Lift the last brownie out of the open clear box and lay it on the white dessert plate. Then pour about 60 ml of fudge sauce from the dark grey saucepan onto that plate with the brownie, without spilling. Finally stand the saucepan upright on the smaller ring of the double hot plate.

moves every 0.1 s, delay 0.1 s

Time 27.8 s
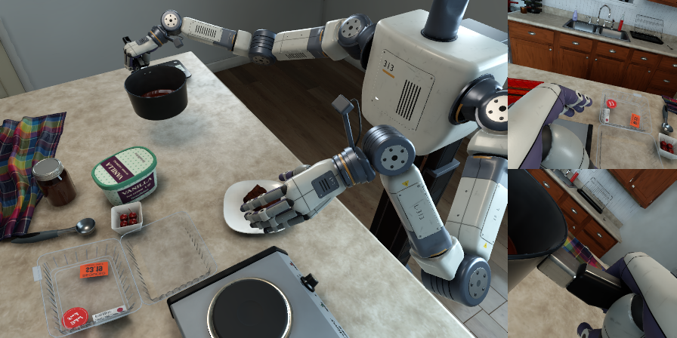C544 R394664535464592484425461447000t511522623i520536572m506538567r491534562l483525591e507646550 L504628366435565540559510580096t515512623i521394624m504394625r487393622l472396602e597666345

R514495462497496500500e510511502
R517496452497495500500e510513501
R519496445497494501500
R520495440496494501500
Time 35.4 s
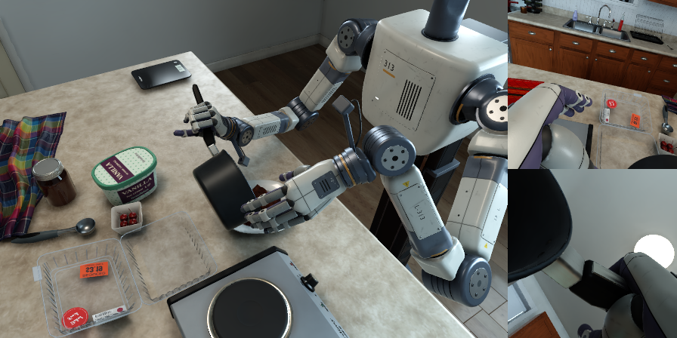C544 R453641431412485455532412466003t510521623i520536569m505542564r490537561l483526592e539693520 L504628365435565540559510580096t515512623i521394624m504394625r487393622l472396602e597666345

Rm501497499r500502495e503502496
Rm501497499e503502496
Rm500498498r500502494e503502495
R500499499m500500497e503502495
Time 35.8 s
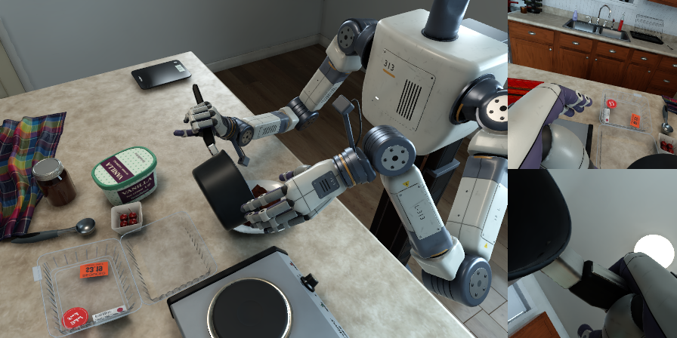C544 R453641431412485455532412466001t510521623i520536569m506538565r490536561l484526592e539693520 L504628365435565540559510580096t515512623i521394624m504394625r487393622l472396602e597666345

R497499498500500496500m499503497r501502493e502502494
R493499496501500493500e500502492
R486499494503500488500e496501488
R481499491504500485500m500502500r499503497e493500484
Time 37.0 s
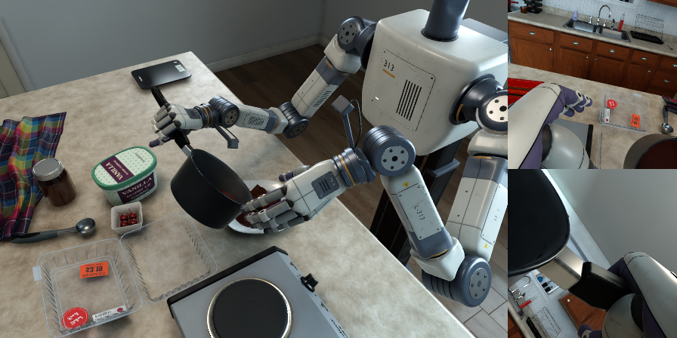C544 R435644422416535457492415447003t510521623i520536569m505541565r490536561l483526591e529689505 L504628365435565540559510580096t515512623i521394624m504394625r487393622l472396602e597666345

R498499498i500501499m501497496e497498491
R500498499499500496500i500501498m501498495r502503495e500500495
Rm500501495e501501496
R501498501i500501498m500503495r501502494
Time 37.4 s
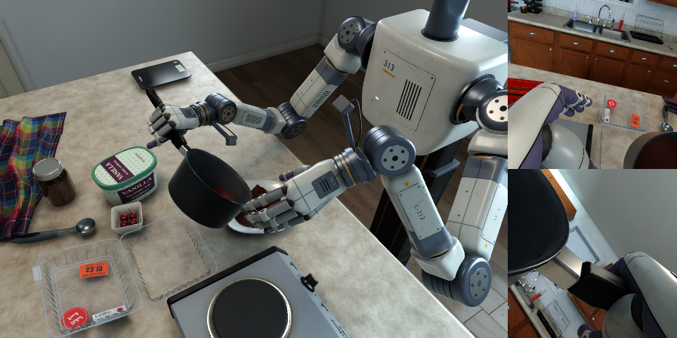C544 R434645422418539458488417445002t510521623i520537568m506538564r491537561l483526591e527688503 L504628365435565540559510580096t515512623i521394624m504394625r487393622l472396602e597666345

R501498501499500496500
hold
Rm499502501r497503496
Rm499503501r496502496
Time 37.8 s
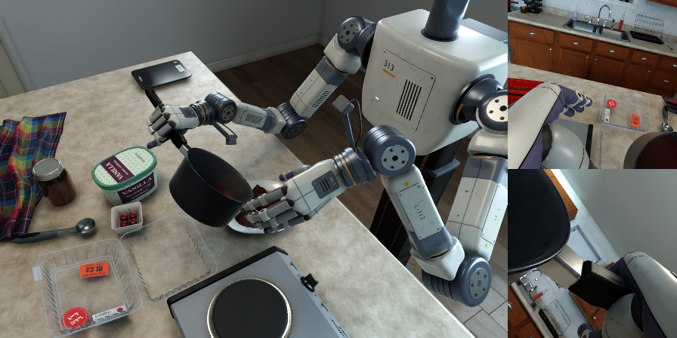C544 R434645422419540458487418445002t510521623i520537568m506539564r491536561l483526591e527688502 L504628365435565540559510580096t515512623i521394624m504394625r487393622l472396602e597666345

Rm499504501r496502496
R500499500499500496500m500504499r498502495 L503499498500499500500
R499499500500499494500m500503497r500502494 L507498493500498500500
R497501499501499492500m501501494r503502494e494496496 L514497484500495500500
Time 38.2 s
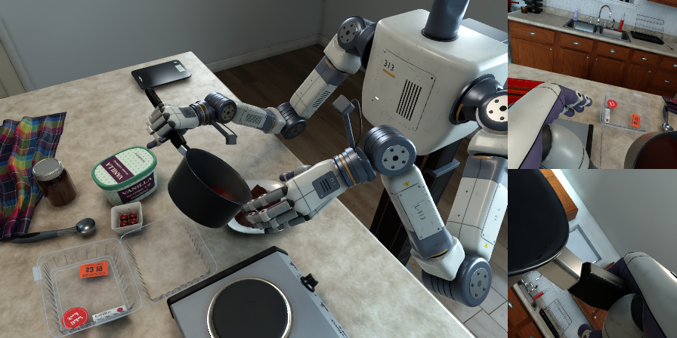C544 R434645422419541458487418445004t510521623i519537568m505542566r488536561l483526592e527688502 L504628365434565539558510581096t515512623i521394624m504394625r487393622l472396602e597666345

R496502497503498489500e491493495 L522495475500492500500
R495505494505497485500m501497498r502502497e487490491 L529494467500490500500
R494505491506497482500m500496498r501503497e482487489 L533493461500488500500
R497506483506497480500m500496497r501503496e483486481 L535493458500487500500
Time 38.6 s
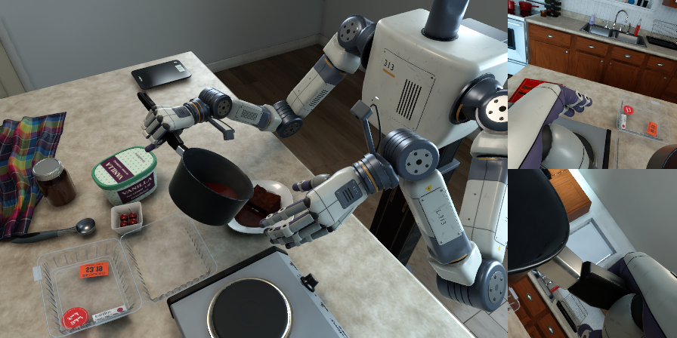C544 R432647420426553459479423439003t510521623i520537568m506540565r490536561l483526591e523685501 L512626355431564532549510586096t515512623i521394624m504394625r487393622l472396602e603665342

R502507471507498480500m500498495e484484472 L536492457500487500500
R510508459506498481500m500501495r500502494e485482472 L536491457500487500500
R517508451505499483500m500503496r500502493e483480477 L536492457500487500500
R521507447504500485500e481478481 L534492459500487500500
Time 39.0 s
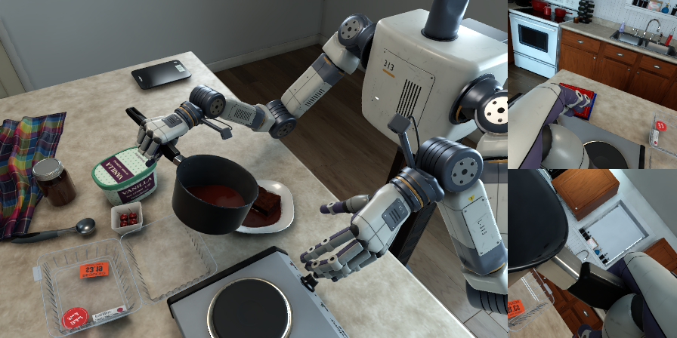C544 R433652408441572463465436432001t510521623i519537568m505538564r491536561l483526591e517679493 L525623337426564520534510594096t515512623i521394624m504394625r487393622l472396602e614664337

R522506446504501487500e481476481 L531494464500489500500
R522507447503501487500e481473479 L524494472500491500500
R522507447503501487500e482469477 L517496480500494500500
R522507447503501487500m500502499r499502497e484466472 L510497488499496500500
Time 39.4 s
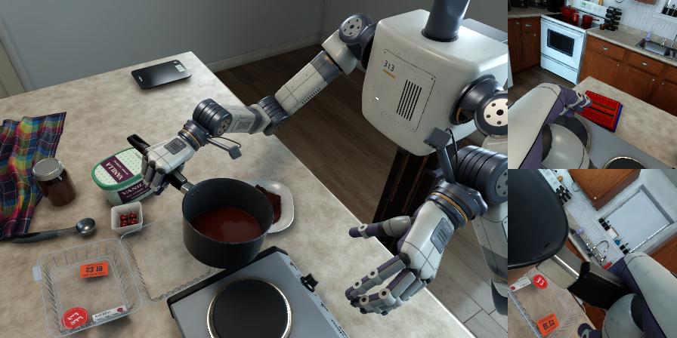C544 R442656388451581468457446428001t510522623i519537568m505539564r490536561l483526591e510671486 L536621324424564509520510597096t515512623i521394624m504394625r487393622l472396602e623662335

R521506447503501487500m500504499r499503497e493469463 L505499495
R521507447503501487500
R522507447502501487500m500504498r500502495
R520509454502500489500m500503496r501502493e510478459
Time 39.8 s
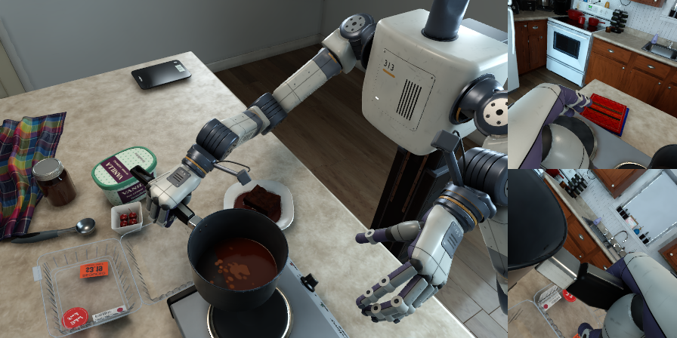C544 R449660367461589474449456426001t510522623i519538570m505540566r490537562l483526591e507659472 L538620321424564507518511598096t515512623i521394624m504394625r487393622l472396602e625661335

R516514464501500491500t500499500m500502495r502501492e504479473
R510516479500500493500e499484487
R504515491t499500500m500500497r500502497e497492497
R501509499m500500496r499503496e497497502
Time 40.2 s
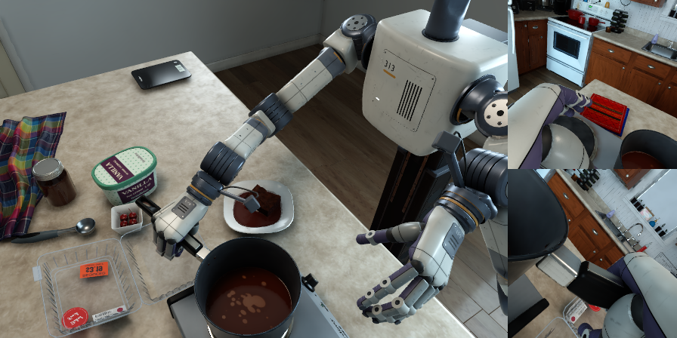C544 R455666354468592478445463425002t510522623i519538569m505540566r491536561l483526591e509652460 L538620321424564507518511598096t515512623i521394624m504394625r487393622l472396602e625661334

R500504502t496501499m501501495e498500503
Rm501502494r499502495e499500502
Rt498500500r499502494
Rt501500500m501502493r500501493
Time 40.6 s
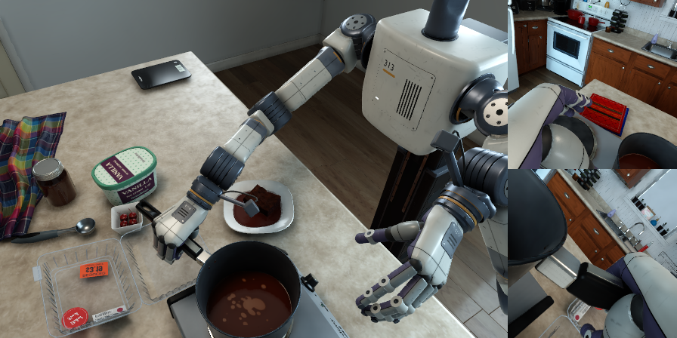C544 R455669354468592477446463425001t507523622i519537570m506539565r490536561l483526591e509651461 L538620321424564507518511598096t515512623i521394624m504394625r487393622l472396602e625661335

hold
R501498501
L501499501
hold
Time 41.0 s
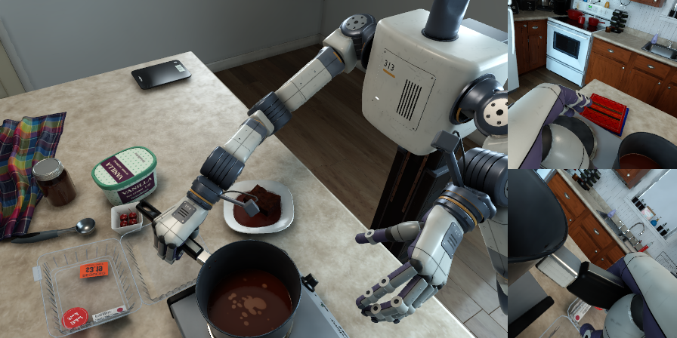C544 R455669354469592477446463425001t508523622i519537569m506539565r490536561l483526591e509651461 L537620321424564507518511598096t515512623i521394624m504394625r487393622l472396602e625661335

hold
R500503501498500499500 L501499501
R498509501498500500500
R498513502498500501500
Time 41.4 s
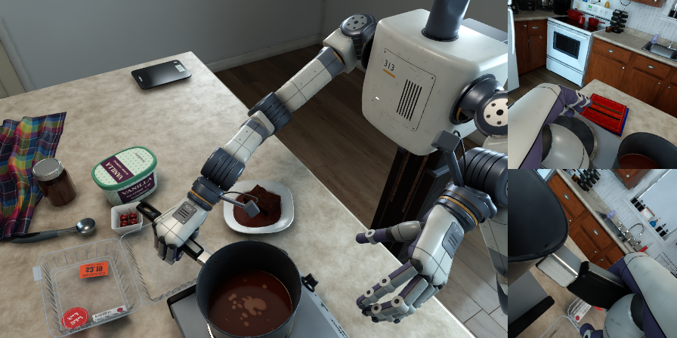C544 R455670354467592477446462425001t508523622i519537569m506539565r490536561l483526591e509652461 L538620321424564507518511598096t515512623i521394624m504394625r487393622l472396602e625661335

R498511502499500501500
R500508502500500501500
R500505502500500500500
Rm499502500r500503498
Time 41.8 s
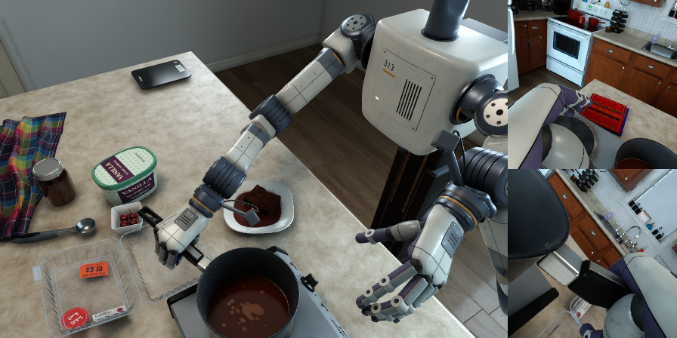C544 R454674355463590477448460425001t508523622i520537568m506539564r490536560l483526591e510655462 L538620322424564507518511598096t515512623i521394624m504394625r487393622l472396602e625661335

R500500501m498503500
Rm498504501r501504498
Rm499504499r501503496
Rm500503497
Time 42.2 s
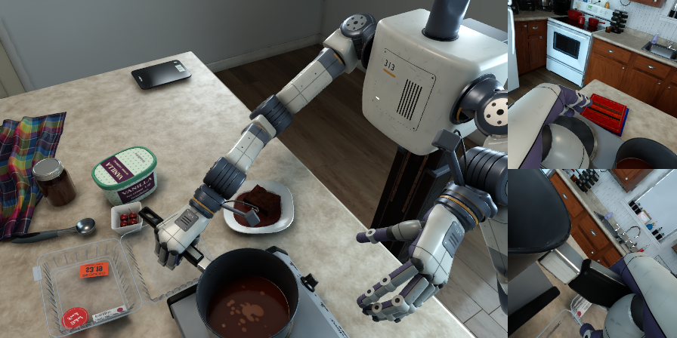C544 R454675355464590477448460425002t508523622i520538568m504541566r491537561l483526591e510655462 L538620322424564507518511598096t515512623i521394624m504394625r487393622l472396602e625661335

R500501500501500502500i500500499m500501498r500501497
Ri500499500m500499500r499500500l499500500
Rt500498500i500501501m500500501r499501501l499502501
Rt500495500i500502502m500501502l499502501
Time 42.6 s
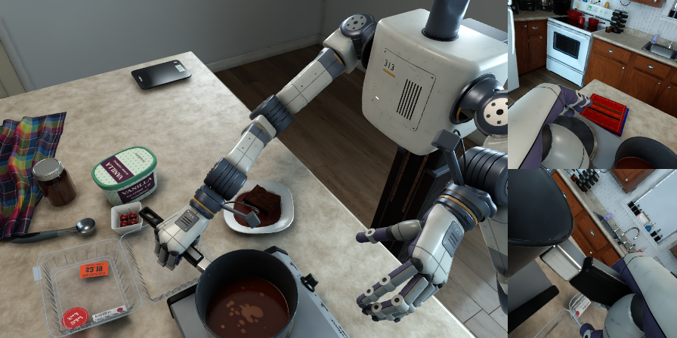C544 R453675355461590478449460424002t508523622i520537568m504541566r490537562l482526591e510655462 L538620322424564507518511598096t515512623i521394624m504394625r487393622l472396602e625661335

Rt501491501i501502518m500504520r499504520l498518510
Rt504491502i502519547m500518546r497525549l496541516
Rt505496502i501529548m500523547r497534550l494556513
Rt505498501m500528532r498534533l495536507
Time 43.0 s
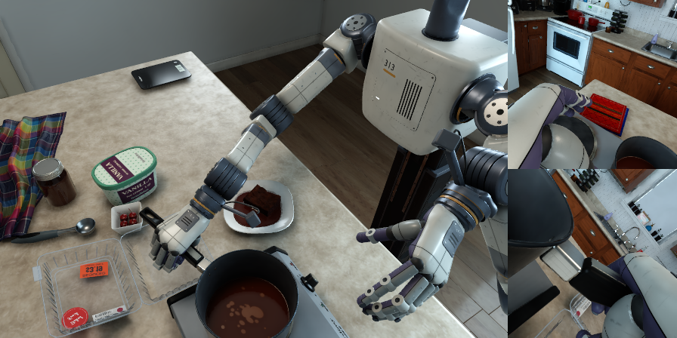C544 R454675355462590478449460424018t510513623i521545604m505549601r489547599l477555606e510655462 L538620322424564507518511598096t515512623i521394624m504394625r487393622l472396602e625661335

Ri500521511m499522514r499520511l498516501
Ri500515505m500514506r500512505l499504500
Rt501499500i500512503m500510503r500508503l499503500
Ri500508501m500506502r500506502
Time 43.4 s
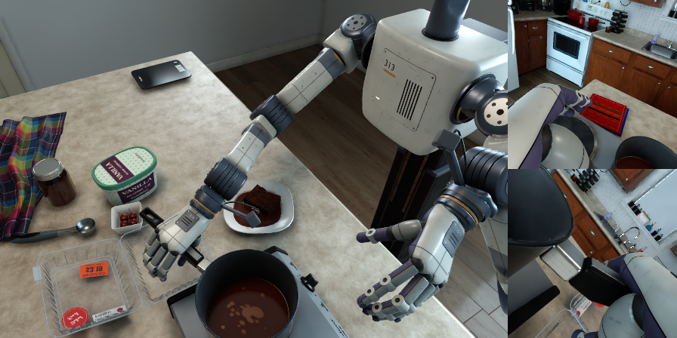C544 R454675355462590478449460424048t514513624i521575624m504577623r487578620l473582610e510655462 L538620322424564507518511598096t515512623i521394624m504394625r487393622l472396602e625661335

hold
hold
Rm500501500
Rr500501500
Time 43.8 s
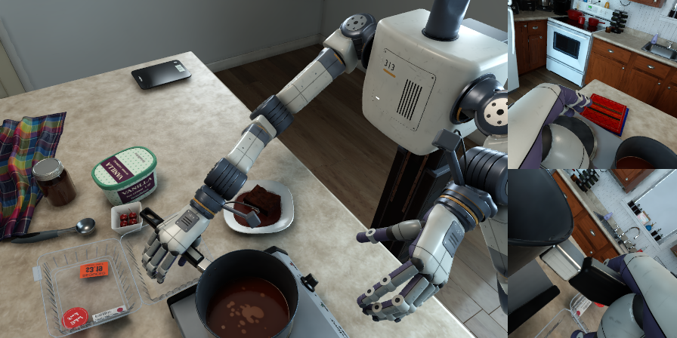C544 R454675355462590478448460424054t515512624i521581625m504581625r487582622l472584610e510655462 L538620322424564507518511598096t515512623i521394624m504394625r487393622l472396602e625661335

hold
R499501500
hold
R499501500
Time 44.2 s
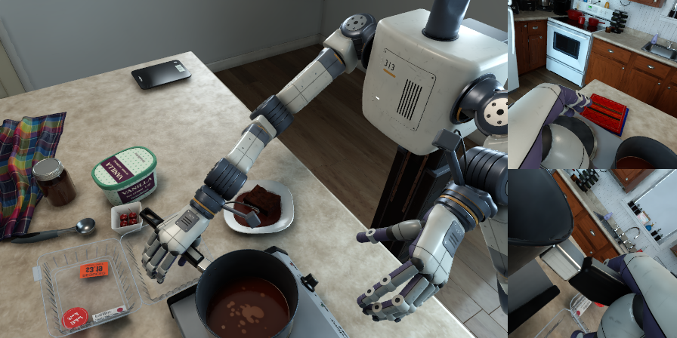C544 R453675355462590478448460424054t515512624i521581625m504582625r487582622l472584610e510655462 L538620322424564507518511598096t515512623i521394624m504394625r487393622l472396602e625661335

hold
hold
R502495501
R505488503
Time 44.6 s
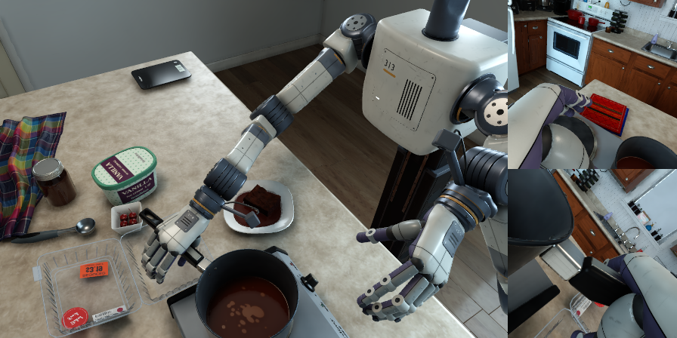C544 R453675355462590478448460424054t515512624i521581625m504582625r487582622l472584610e510655462 L538620322424564507518511598096t515512623i521394624m504394625r487393622l472396602e625661335

R509478506
R512470508
R515464509
R518461510e491492506
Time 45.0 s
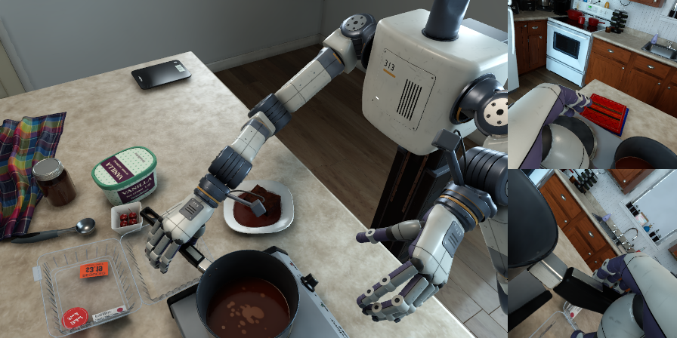C544 R457667357462590478448460424054t515512624i521581625m504582625r487582622l472584610e509655464 L538620322424564507518511598096t515512623i521394624m504394625r487393622l472396602e625661335

R520460511e491491506
R522459513e492491505
R522463512e494492503
R520468512
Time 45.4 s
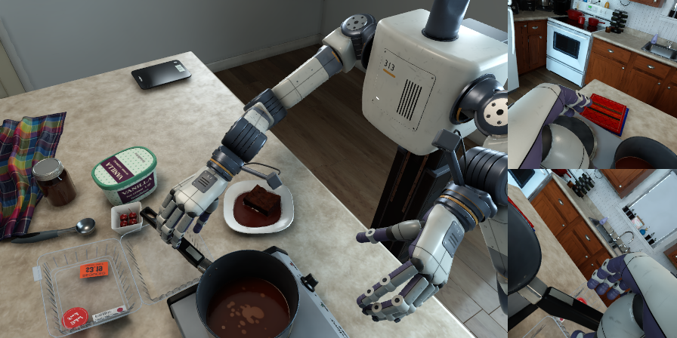C544 R465651362462590478449459424054t515512624i521581625m504582625r487582622l472584610e506652466 L538620322424564507518511598096t515512623i521394624m504394625r487393622l472396602e625661335

R515477509
R510484506 L500500500
R505493503
R502497501
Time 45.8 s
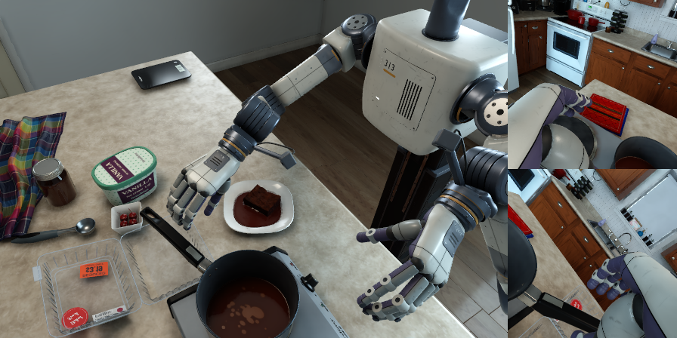C544 R470643365462590478449460424054t515512624i521581625m504582625r487582622l472584610e504650467 L538620322424564507518511598096t515512623i521394624m504394625r487393622l472396602e625661335

hold
hold
hold
hold
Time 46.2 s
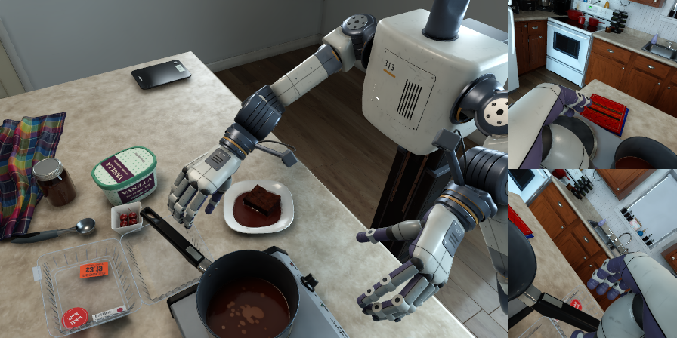C544 R470643365462590478448460424054t515512624i521581625m504582625r487582622l472584610e504650467 L538620322424564507518511598096t515512623i521394624m504394625r487393622l472396602e625661335

hold
hold
hold
hold
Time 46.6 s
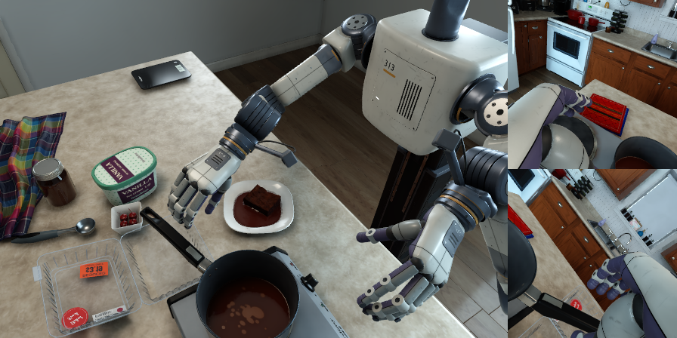C544 R470643365462590478448460424054t515512624i521581625m504582625r487582622l472584610e504650467 L538620322424564507518511598096t515512623i521394624m504394625r487393622l472396602e625661334

hold
hold
hold
hold
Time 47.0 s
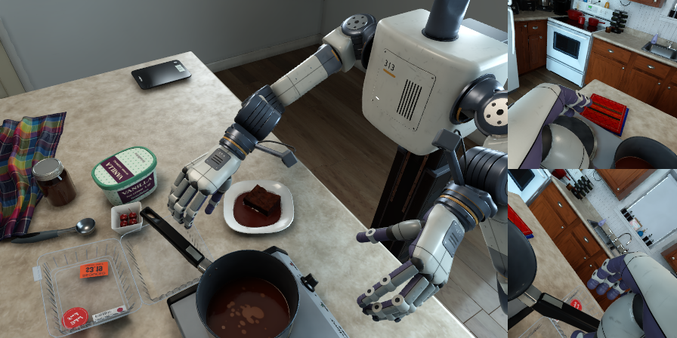C544 R470643365462590478448460424054t515512624i521581625m504582625r487582622l472584610e504650467 L538620322424564507518511598096t515512623i521394624m504394625r487393622l472396602e625661334

hold
hold
hold
hold
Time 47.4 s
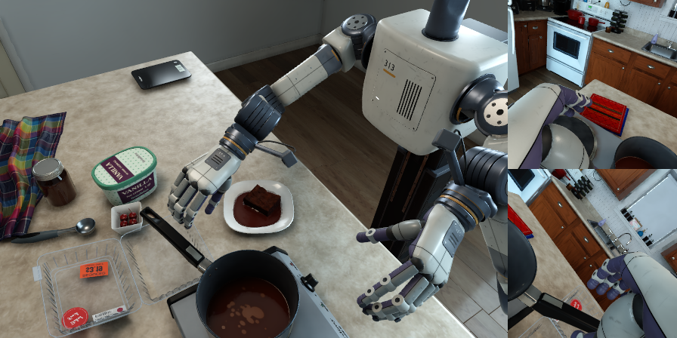C544 R470643365462590478448460424054t515512624i521581625m504582625r487582622l472584610e504650467 L538620322424564507518511598096t515512623i521394624m504394625r487393622l472396602e625661334

done
